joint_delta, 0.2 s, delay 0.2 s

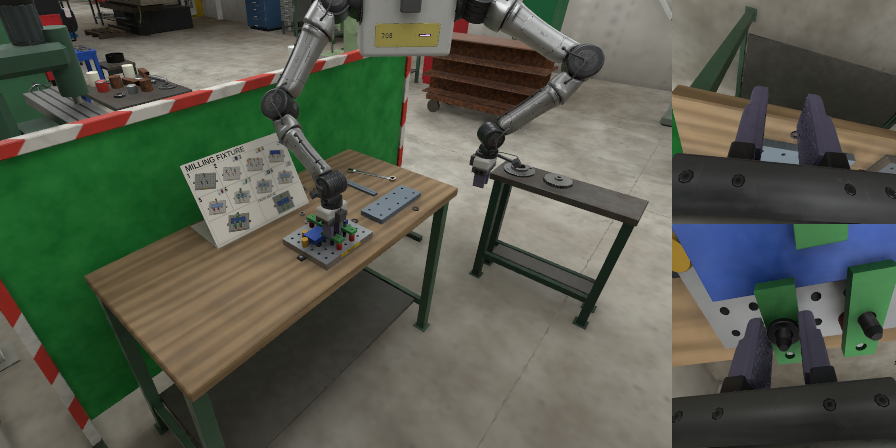R joints 26 34 -63 75 43 -65 -8, 431 -255 965, 0 0 -100, -73 68 0, 25. L joints 55 54 -123 115 34 -52 -39, 250 280 1040, 0 0 -100, 79 -62 0, 28. Torso joints 728. Base. Camera 1514 -259 1739, -82 1 -57, 2 100 -1

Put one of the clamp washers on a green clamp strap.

R499498501496499501503515 B500500500
